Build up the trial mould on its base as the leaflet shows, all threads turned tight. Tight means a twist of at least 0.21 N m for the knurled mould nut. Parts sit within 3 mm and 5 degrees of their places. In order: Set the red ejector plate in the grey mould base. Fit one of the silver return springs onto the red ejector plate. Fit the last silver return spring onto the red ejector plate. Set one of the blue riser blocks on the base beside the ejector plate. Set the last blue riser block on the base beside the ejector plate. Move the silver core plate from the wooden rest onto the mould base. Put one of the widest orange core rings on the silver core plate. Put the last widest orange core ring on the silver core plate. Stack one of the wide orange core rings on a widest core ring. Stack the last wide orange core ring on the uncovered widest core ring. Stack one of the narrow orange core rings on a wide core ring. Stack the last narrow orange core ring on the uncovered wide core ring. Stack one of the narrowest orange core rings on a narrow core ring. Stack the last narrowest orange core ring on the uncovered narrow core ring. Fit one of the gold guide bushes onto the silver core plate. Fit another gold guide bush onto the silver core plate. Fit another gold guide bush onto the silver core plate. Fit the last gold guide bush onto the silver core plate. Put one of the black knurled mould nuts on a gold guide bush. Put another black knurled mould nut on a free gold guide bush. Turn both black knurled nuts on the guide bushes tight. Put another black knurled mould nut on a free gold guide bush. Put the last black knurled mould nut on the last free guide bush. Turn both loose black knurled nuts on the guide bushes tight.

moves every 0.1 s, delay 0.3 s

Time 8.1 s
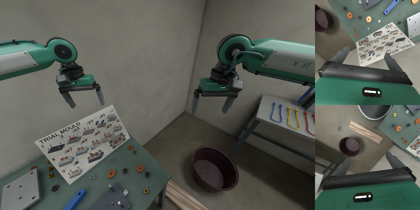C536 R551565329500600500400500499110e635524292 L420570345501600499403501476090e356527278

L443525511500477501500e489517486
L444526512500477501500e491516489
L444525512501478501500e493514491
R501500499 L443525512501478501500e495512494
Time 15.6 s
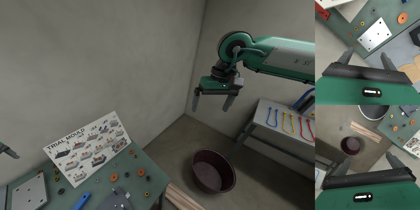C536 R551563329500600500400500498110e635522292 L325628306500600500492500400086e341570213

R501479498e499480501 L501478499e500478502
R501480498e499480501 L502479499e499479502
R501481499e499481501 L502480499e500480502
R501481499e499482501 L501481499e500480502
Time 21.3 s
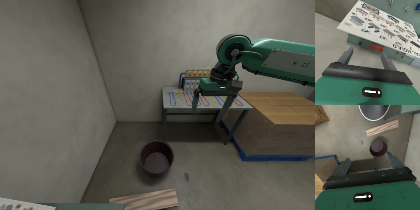C535 R551565329500600500400500498110e635524293 L303638250500600500524500403086e360583174

L483526453500493501500e511507490
L488535467499494501500e507511497
L494539481
L498532493500499500500
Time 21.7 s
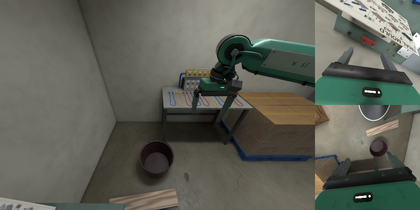C535 R551564329500600500400500498110e635524293 L294645227501600501536501407086e367585167

L501520498
L502508499
hold
hold
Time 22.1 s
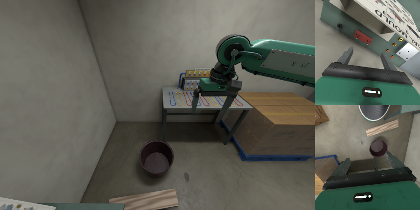C535 R551565330500600500400500498110e636524293 L291660220500600501540500409086e368590168

hold
hold
hold
L500499500
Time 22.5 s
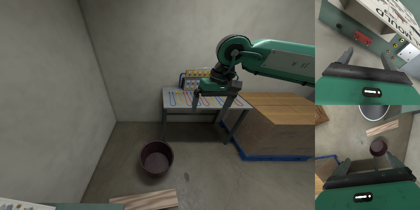C535 R551565329500600500400500499110e635524293 L291661220500600501540500409086e368590168

L500500500
hold
hold
hold
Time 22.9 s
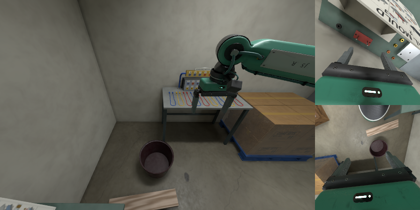C535 R551565329500600500400500498110e636524293 L291661220500600501540500408086e367590169

L501503504500499500500
L501509508500497500500
L500518510500494501500
L498526508500491501500
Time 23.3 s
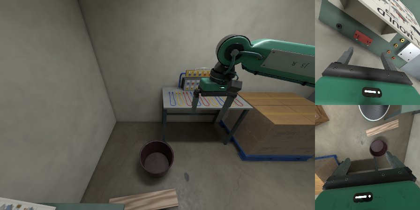C535 R551565329500600500400500498110e635524293 L290662221500600500541500409086e367591169

L496530505500488500500
L495531501500486500500
L493531499500488500500
L493529498500492500500e497518516
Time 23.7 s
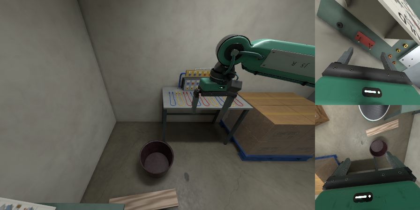C535 R551565329500600500400500498110e635524293 L289673224500600500552500415086e365596174

L494523499
L497516499500499501500
L499507499
hold
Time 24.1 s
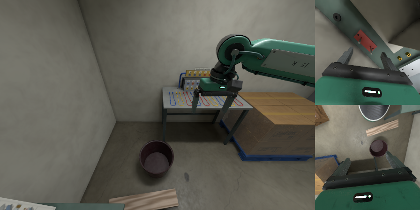C535 R551564329500600500400500498110e636524293 L286685224501600500563500422086e364602181

hold
hold
L499504499500501500500
L497510499500503500500
L496514499500508500500
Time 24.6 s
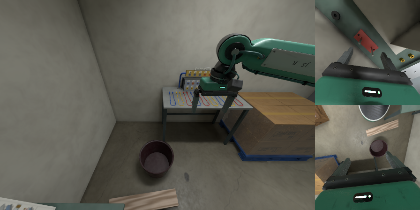C535 R551564329500600500400500498110e635524293 L286687224500600500563500422086e364603182

L497516499500514500500
L498514499500518500500
L499510499500519500500
L500507499500520500500
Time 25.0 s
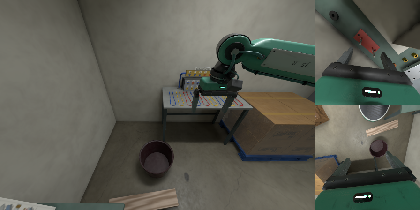C535 R551564329500600500400500498110e635524293 L284692224500600500556500417086e362605186

L500506499501520500500
L500506499500519500500
L502507499500518500500
L502507499500513500500
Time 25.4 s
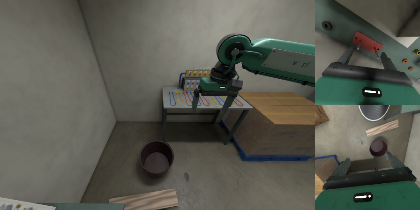C535 R551564329500600500400500498110e636524293 L283697224500600500529500404086e361606188

L503507499500507500460e503508504
L502503500500503500460e503507504
L501500499500501500460
L501499499500500500490
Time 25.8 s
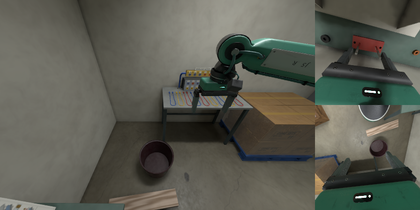C535 R551564329500600500400500498110e636524293 L283701224500600500507500400086e362608190

L501499499500500500490
L501499499500500500490
hold
hold
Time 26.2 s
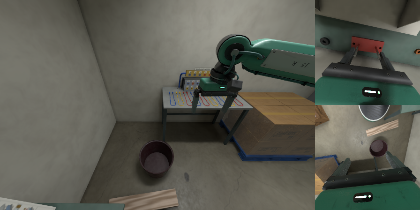C535 R551565329500600500400500498110e636524293 L284702224500600500505500400076e362609190

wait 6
L500494498500496500500
L499489498500490500500
L500485500500478501500
L502482500500467501500
L504478499500465501500
L506474499501469500500
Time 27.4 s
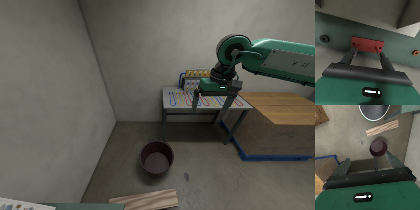C535 R551564329500600500400500498110e636524293 L283699224500600500517500401076e363608189

L508468498501481500500
L509463499500494500500
L511461499500504500500
L511461499500510500500
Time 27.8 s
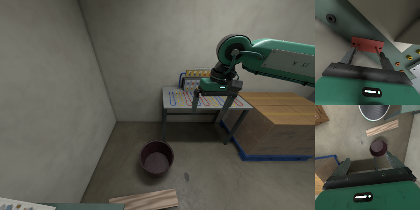C536 R551564329500600500400500499110e636524292 L285690224500600500560500420076e365605182

L509460499500514500500
L507459500500515500500
L504456499500512500500
L502451499500507500500e499483492
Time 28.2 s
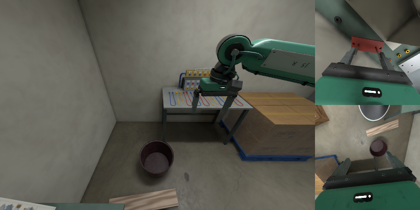C535 R551565329500600500400500499110e636524293 L289673224500600500553500415076e366597174

L501444499500503500500
L501437499
L502434500
L506436502500501500500e497481496
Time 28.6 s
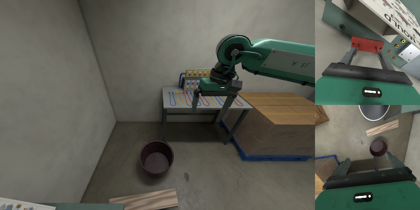C535 R551565329500600500400500498110e636524293 L290654224500600500540500408076e366589169

L520447511500503500500e501488495
L535462520500504500500e504480490
L547485527500505500500e507483488
L553505530500506500500e508498491
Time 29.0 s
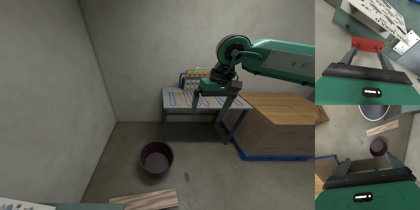C535 R551564329500600500400500499110e636524293 L292627225500600500539500408076e366580167

L555515532501507500500
L554518533501507499500
L554519532501506499500e500508502
L555519532501506499500e497509506
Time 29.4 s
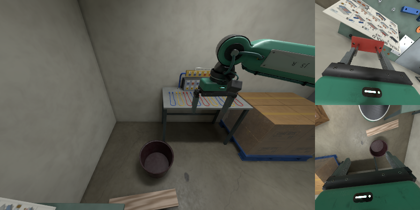C535 R551565329500600500400500499110e635524293 L312623237499600499531500405076e368577163

L555518532501507499500e494509509
L555518533500507500500e489506512
L555518533500507500500e484503518
L554517532501507499500e481501524
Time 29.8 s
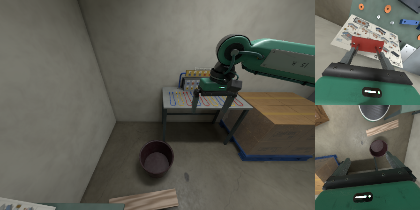C535 R551564329500600500400500498110e635524293 L335631251500600500521500402076e368580164

L551516530501506499500e480502526
L546515526501505499500e480502528
L534510519501504500500e483500525
L521506511500503500500e488500518
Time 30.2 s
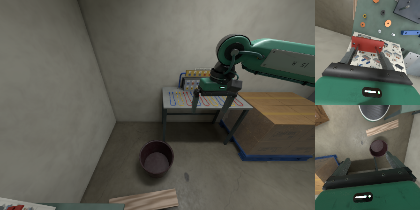C536 R551564329500600500400500498110e635524293 L358639265500600500511500401076e360581174

L510502505e493499510
hold
hold
L501498499
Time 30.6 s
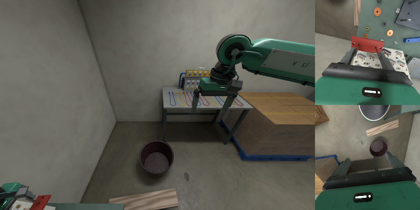C536 R551564329500600500400500498110e635524292 L371644273500600499505500400076e354581181

hold
L501498499 B499500503
B498499509
B497498517
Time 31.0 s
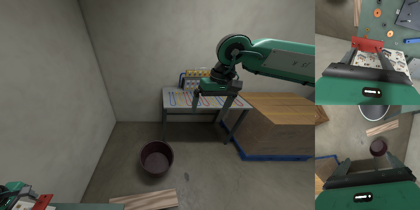C536 R551564329500600500400500499110e635524293 L371644273500600500506500400076e354581182

B496498524
B494497530
B493496537
B492496543
